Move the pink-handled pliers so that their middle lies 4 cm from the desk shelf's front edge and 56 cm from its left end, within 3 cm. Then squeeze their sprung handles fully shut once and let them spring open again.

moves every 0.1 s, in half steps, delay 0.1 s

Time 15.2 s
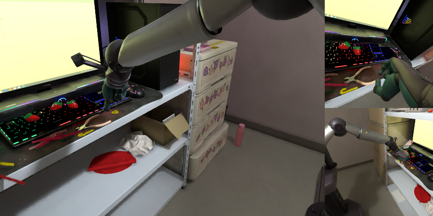C526 R459579401477597498483498598005t518533606i518561608m506544574r490540566l479539560e546493329

hold
R500500500
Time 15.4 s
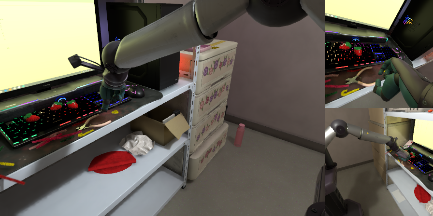C526 R458579401478597498483498598005t518533606i518561608m506544574r490540566l479539560e545495330

hold
hold
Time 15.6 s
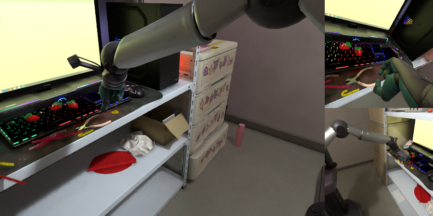C526 R457580402478597498483498598005t518533606i518561608m506544574r490540566l479539560e545496330

hold
hold
R503498497
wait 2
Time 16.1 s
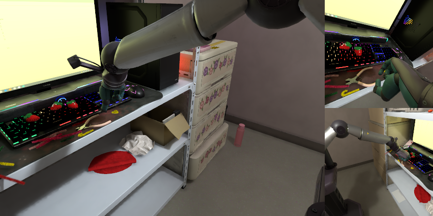C526 R458580402478597498483498598005t518533606i518561608m506544574r490540566l479539560e545495330

hold
R499502496t500498500i500503500
R495508491
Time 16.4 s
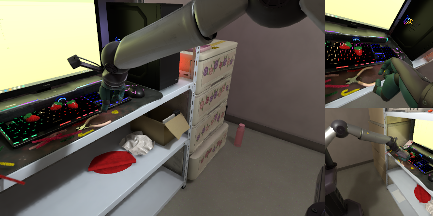C526 R458580401478597498483498598005t518533606i518561608m506544574r490540566l479539560e545495329

R488518485500498500500t500498500i499502500
R484528478
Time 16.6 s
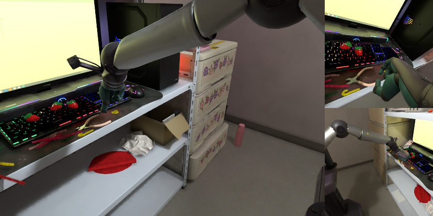C526 R457580401478597498483498598006t518532606i518562608m506544574r490540566l479539560e544496329

R479538476
R478544474500498500500
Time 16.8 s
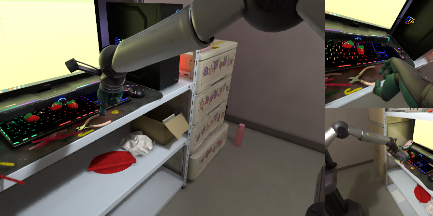C526 R456582399478597498482498598008t518531606i518564608m506544574r490540566l479539560e543497329

R482546479
R488540483501498502500
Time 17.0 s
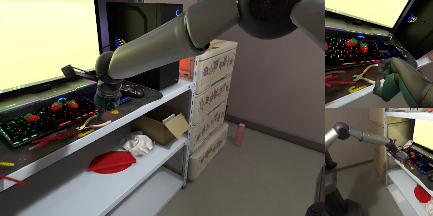C526 R454586397478598498481498598008t518531606i518564608m506544574r490540566l479539560e541500328

R494534489
R498528494
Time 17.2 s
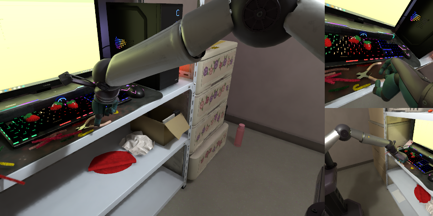C526 R452590396478597497481498598008t518531606i518564608m506544574r490540566l479539560e540502327

R501522497
R502516499
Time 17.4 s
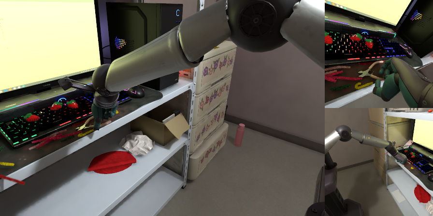C526 R452592395477597498481498598008t518531606i518564608m506544574r490540566l479539560e539504327

R502510499
hold
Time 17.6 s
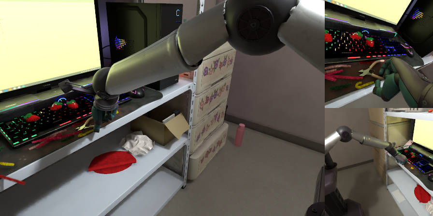C526 R452594395477597498481498598008t518531606i518564608m506544574r490540566l479539560e539504327

R502502499
hold
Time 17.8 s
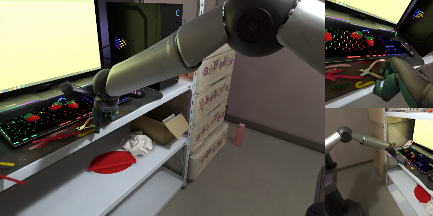C526 R452595395477597498481498598008t518530606i518563607m506544574r490540566l479539560e538505327

hold
hold
hold
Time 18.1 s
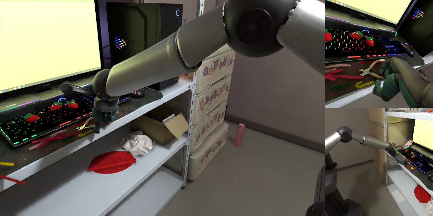C526 R452595395477597498481498598008t518530606i518563607m506544574r490540566l479539560e538505327

Rt500505501i501496501
R502502499t500505500
Ri500495500
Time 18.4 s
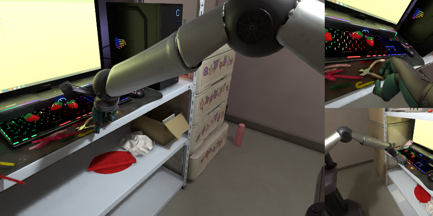C526 R452595395477597498481498598007t517531606i518563608m506544574r490540566l479539560e538505327

R502504499i500495500
Ri500495500
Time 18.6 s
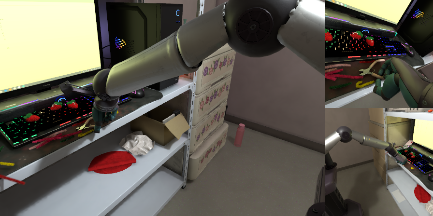C526 R452595395477597498481498598004t517533606i518560608m506544574r490540566l479539560e538505327

Ri500499500
Rt500499500i500498499
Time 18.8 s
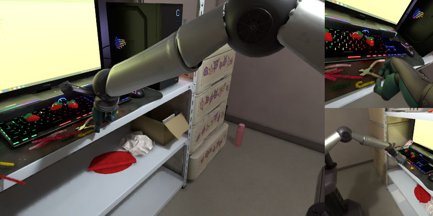C526 R452595395477597498481498598000t517535606i518557608m506544574r490540566l479539560e538505327

Rt501505497i502493496m500500497r500500498l500500498
R504502499t501509495i502489494r500500497
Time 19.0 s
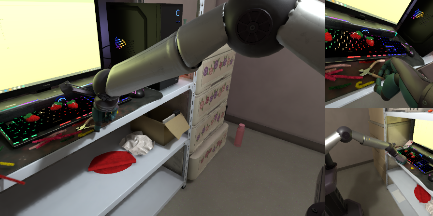C526 R452595395477597498481498598000t518536605i519556607m506544574r490540566l479539560e538505327

Rt501508496m500500497r500500497l501500497
Rt500507497i501493497m500500497r500500497
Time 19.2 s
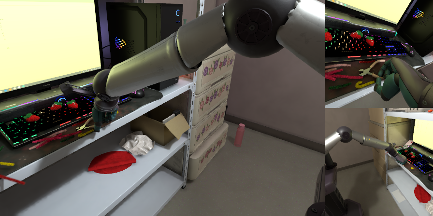C526 R452595395477597498481498598000t518537605i519554606m506544572r490540564l479539558e538505327

R502502499t501507497i502492497m500500497r500500497l501501498
Rt501508496i502492496m500500497r500500497l500500498
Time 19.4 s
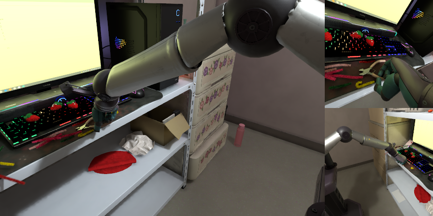C526 R452595395477597498481498598000t518537605i519554607m506544570r490540562l479539556e538505327

Rt501509496i501490495m500500497r500500497l500500498
hold
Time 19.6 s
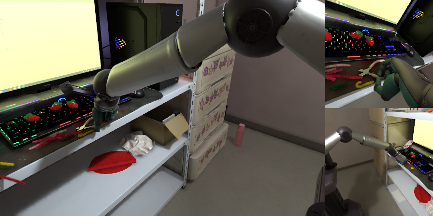C526 R452595395477597498481498598000t518537605i521554607m506544568r490540561l479540555e538505327

Rt501511495i499490494m500500497r500501498l500501498
hold
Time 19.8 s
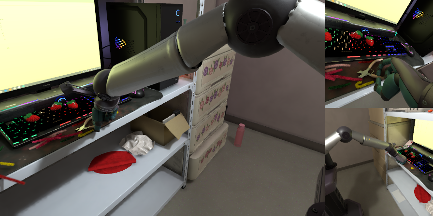C526 R452595395477597498481498598000t518537605i524554608m506544566r490540559l479540554e538505327

Ri499489493m500501498r500501498l500501498
hold
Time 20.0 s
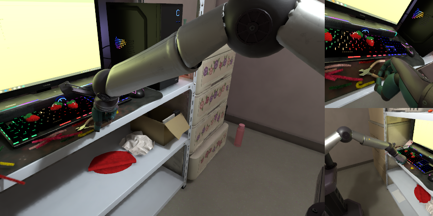C526 R452595395477597498481498598000t517537605i519554607m506544565r490541558l479540553e538505327

hold
R504500499i502490494m500501499r499501499l500501499
R504496499
R502486499
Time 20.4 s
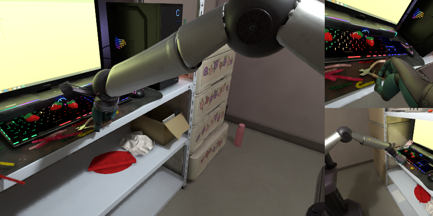C526 R452595395477597498481498598000t517537605i519553607m506545564r490541557l478541552e538505327

R502472499
R503456503t502507496i501493496m500500499r500501499
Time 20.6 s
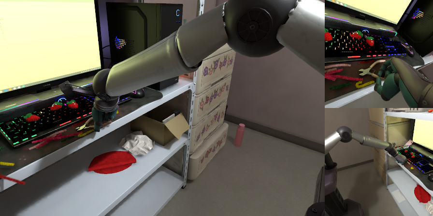C526 R452595395477597498481498598000t518537605i520554607m506545563r490542556l478542551e538505327

R509446507t501504498i500495497
R520448520500502500500
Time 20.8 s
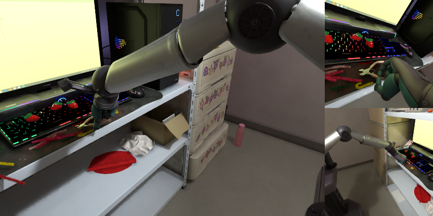C526 R452593395477597498481498598000t518537605i520554608m506545563r490542556l478542551e539503327

R532458537500504500500r500501500
R551472560498506501500
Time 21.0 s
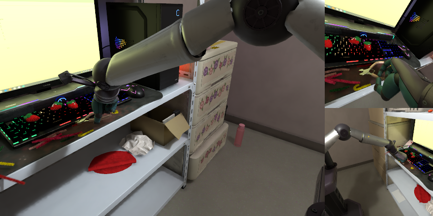C526 R452588396477597498481498598000t518537605i520554608m506545562r490543556l478542551e541500327

R565488576498508501500t501505498
R577498589500510500500t501506497i501494496
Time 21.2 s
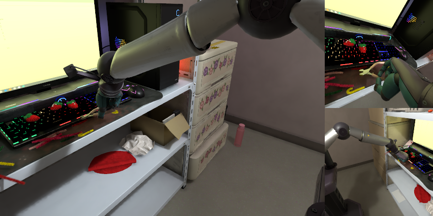C526 R456584401477597498482498598000t518537605i519554608m506545562r490543556l478542551e543499329

R580504594500510500500t501507496i501493495
R582506598500510500500t501504498i501495497
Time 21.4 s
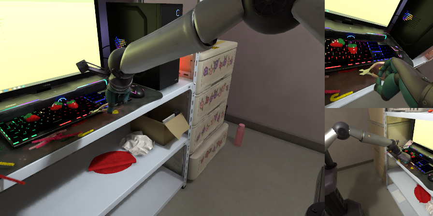C526 R462584408477597498485499599000t518537605i519554608m506545562r490543556l478542551e545498333

R584508598500510500500
R577508591500510500500
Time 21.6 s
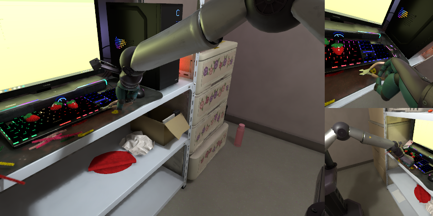C526 R469585416477597499488499599000t518537605i519554608m506545562r490543556l478542551e548498337

R568506578500508500500
R551502558502506499500
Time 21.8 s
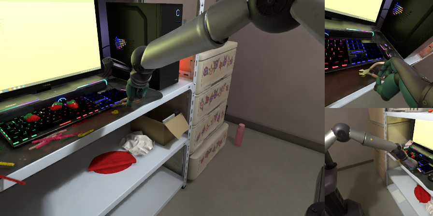C526 R476586424477597499491499600000t518537605i519554608m506545562r490543556l478542551e551498341

R536502540
R520500520
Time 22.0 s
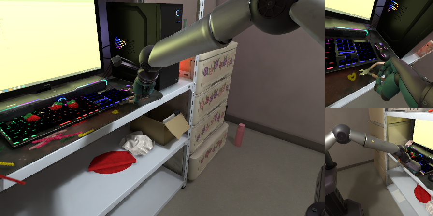C526 R479586429477597499492499600000t518537605i519554608m506545562r490543556l478542551e553499345

R512500510500502500500
R505498502
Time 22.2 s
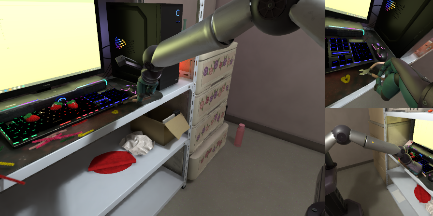C526 R483586432478597500493498600000t518537605i519554608m506545562r490543556l478542551e554500346

hold
Rt501505497i501494496
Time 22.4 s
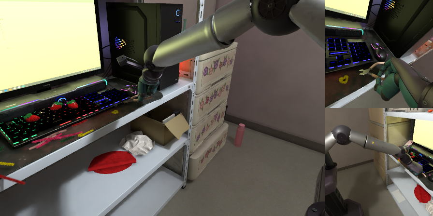C526 R483587433478597500494499600000t518537605i519554608m506545562r490543556l478542551e554500346

Rt501507497i501493496
Rt501508496i502492495
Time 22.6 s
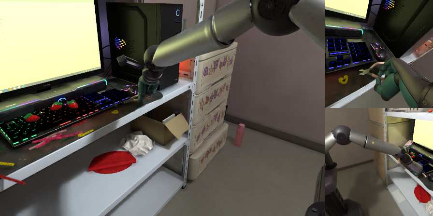C526 R483587433478597500494499600000t518537605i519554608m506545562r490543556l478542551e554500346

Rt501509496i502491494
Rt501510495i502490493
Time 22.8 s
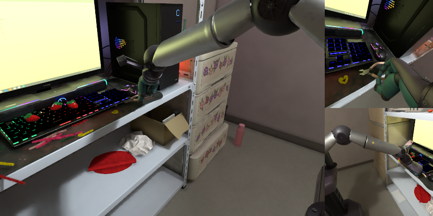C526 R483587433478597500494499600000t518537605i519554608m506545562r490543556l478542551e554500346

Rt502511494i501489492
R501500497t502512494i501487492
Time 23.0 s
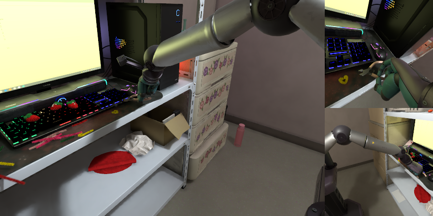C526 R483587433478597500494499600000t518537605i521554608m506545562r490543556l478542551e554500346

R501506497
R502512495
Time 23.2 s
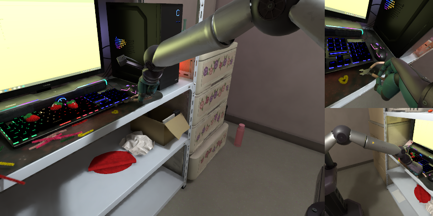C526 R483587433478597500494499600000t518537605i519554608m506545562r490543556l478542551e554500346

R502520493
R501524491
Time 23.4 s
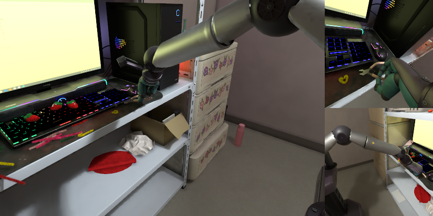C526 R483588433478597500494499600000t518537606i519553608m506545562r490543556l478542551e554500346

R501526491
R502524493
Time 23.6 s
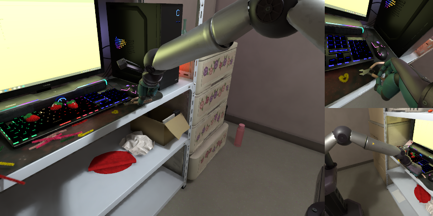C526 R483590432478597500494499600000t518537606i519553608m506545562r490543556l478542551e553501346

R502520495
R501516497
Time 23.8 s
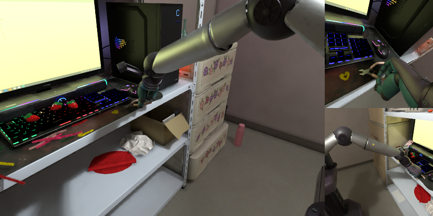C526 R483592432478597500494499600000t518537606i519553608m506545562r490543556l478542551e553502346

R502510499
R502506499
